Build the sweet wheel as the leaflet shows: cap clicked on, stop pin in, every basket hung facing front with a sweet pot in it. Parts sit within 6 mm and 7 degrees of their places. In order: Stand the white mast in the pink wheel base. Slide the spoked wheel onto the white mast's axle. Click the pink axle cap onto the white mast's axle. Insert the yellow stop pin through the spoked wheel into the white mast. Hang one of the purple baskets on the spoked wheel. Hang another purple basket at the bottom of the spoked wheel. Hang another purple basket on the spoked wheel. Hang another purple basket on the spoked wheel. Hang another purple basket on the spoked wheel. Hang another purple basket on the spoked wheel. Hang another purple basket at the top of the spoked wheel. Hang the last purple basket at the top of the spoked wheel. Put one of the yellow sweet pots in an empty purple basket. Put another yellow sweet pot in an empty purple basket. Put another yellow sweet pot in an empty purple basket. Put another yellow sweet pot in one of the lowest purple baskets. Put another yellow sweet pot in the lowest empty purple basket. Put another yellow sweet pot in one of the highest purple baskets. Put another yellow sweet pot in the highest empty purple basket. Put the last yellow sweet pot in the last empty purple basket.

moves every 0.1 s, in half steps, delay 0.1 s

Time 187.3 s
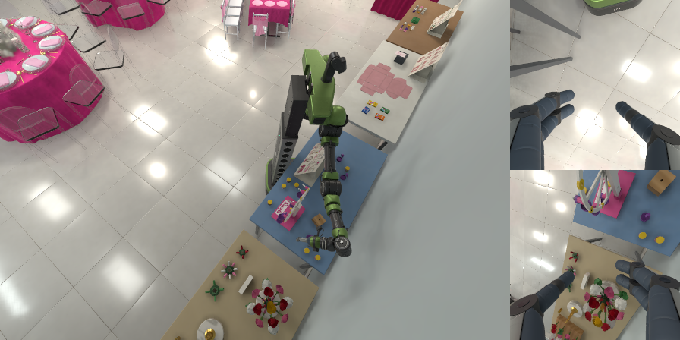C564 R566811291469594516592534479059t500461645i512537646m488538647e607787361 L638917653513599505405511529059t500539645i512463646m488463646e620860564

hold
hold
hold
hold
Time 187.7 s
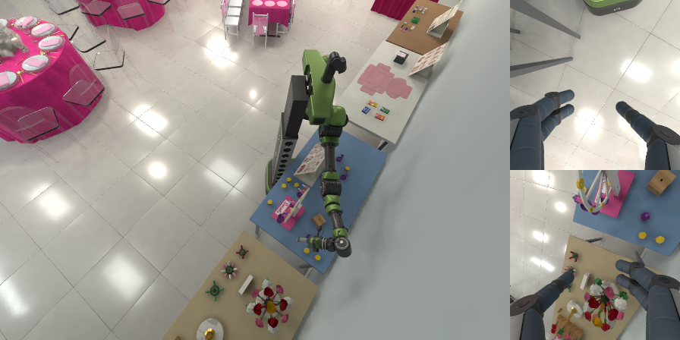C564 R566811290469594516592534479059t500461645i512537646m488538647e607787361 L638917653513599505405511529059t500539645i512463646m488463646e620860564

hold
hold
hold
hold
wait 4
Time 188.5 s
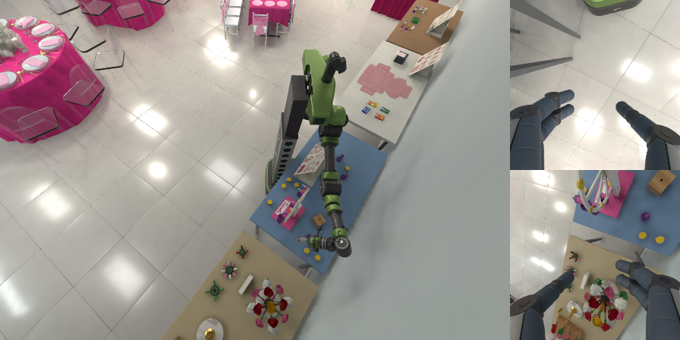C564 R566811291469594516592534479059t500461645i512537646m488538647e607787361 L638917653513599505405511529059t500539645i512463646m488463646e620860564

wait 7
R504510506 L504508504500494502500
R510526508500500498500 L508518506500488502500
R523558517500498494500 L517536515500474506500
R537586526500496492500 L525550523500462510500
R552618536500494490500 L531560531499452512500
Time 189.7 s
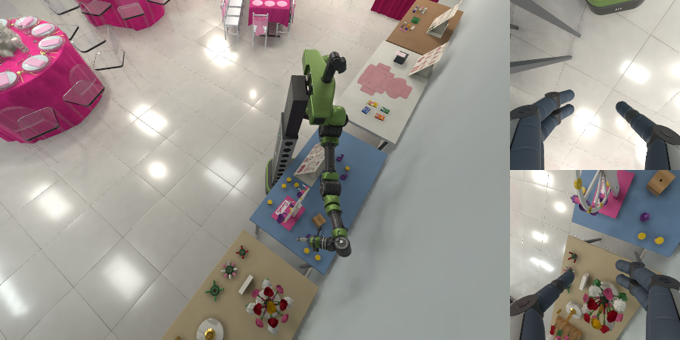C564 R567814291469594516592533479059t500461645i512537646m488538647e608790362 L639919653511599506403510524059t500539645i512463646m488463646e620860565

R562636543501492488500 L531562531501448514500
R568650547499490488500 L527554527501456512500
R570654551497492486500 L519540521502466510500
R570656553497492486500 L511524513502480506500
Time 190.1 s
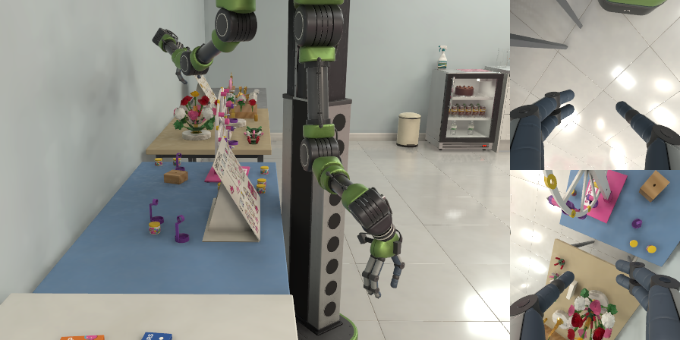C516 R423566861529596504414528458059t500461645i512537646m488538647e437541783 L583661531503600492580503560059t500539645i512463646m488463646e549592608

R475656413496494515500
R475654413496492515500
R475654413496488515500
R475654413495484516500
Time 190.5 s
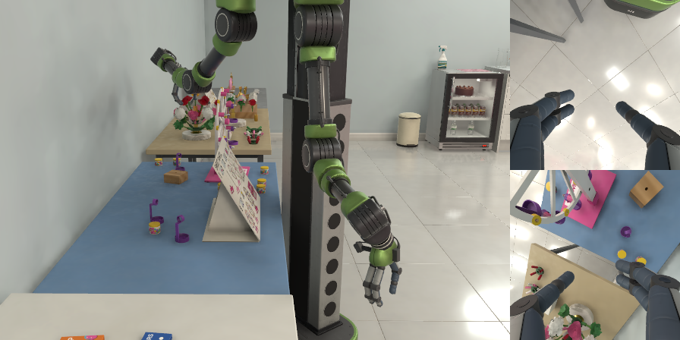C516 R418591849522597503414521454059t500461645i512537646m488538647e440559771 L583664529506600493574500567059t500539645i512463646m488463646e550591603

R478656413495482519500
R479656415497482523500
R482656421500482526500
R486648432503484528500
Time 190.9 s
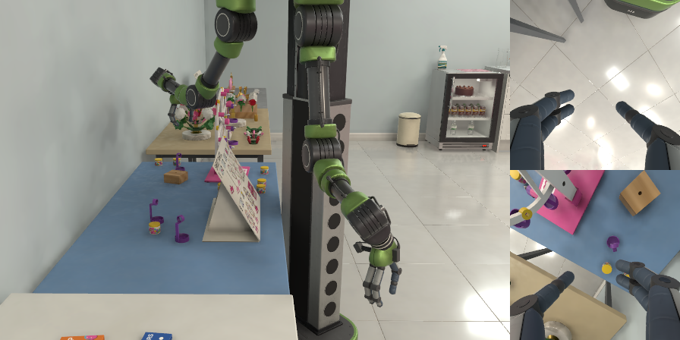C516 R414615836513599502417512446059t500461645i512537646m488538647e446572759 L583664529506600493574500567059t500539645i512463646m488463646e550591603

R489632444507486529500
R493604461508492525500
R496574479508496519500
R499542492
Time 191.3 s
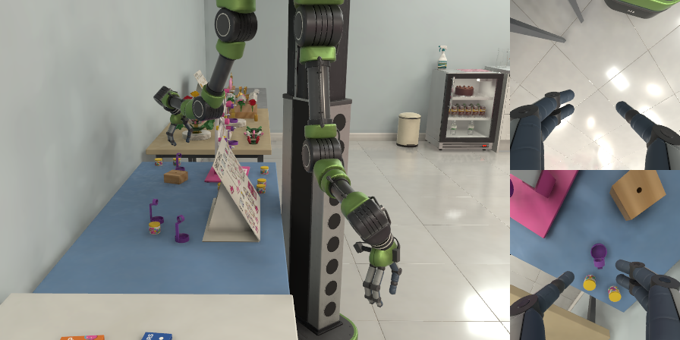C516 R411636826499600505420502440059t500461645i512537646m488538647e454581748 L583664529506600493574500567059t500539645i512463646m488463646e550591603

hold
hold
hold
hold
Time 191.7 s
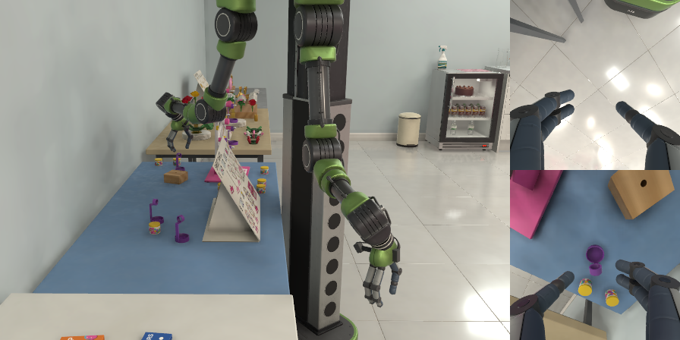C516 R411641825495600507420500439059t500461645i512537646m488538647e456583745 L583664529506600493574500567059t500539645i512463646m488463646e550591603

hold
R502510501
R500524503500498500500
R498548506
R496570507
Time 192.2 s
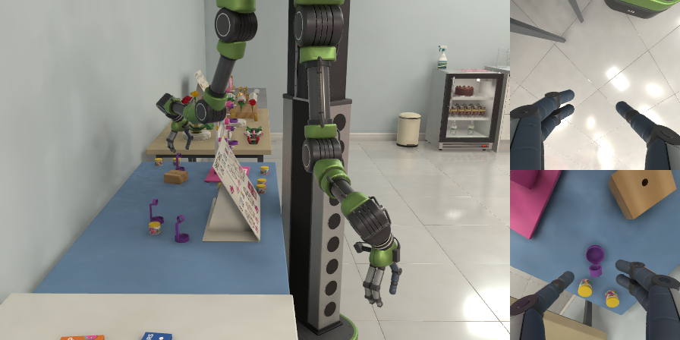C516 R411643825495600507420500439059t500461645i512537646m488538647e456583745 L583664529506600493574500567059t500539645i512463646m488463646e550591603

R496588507
R496592507
R496582507
R499566504
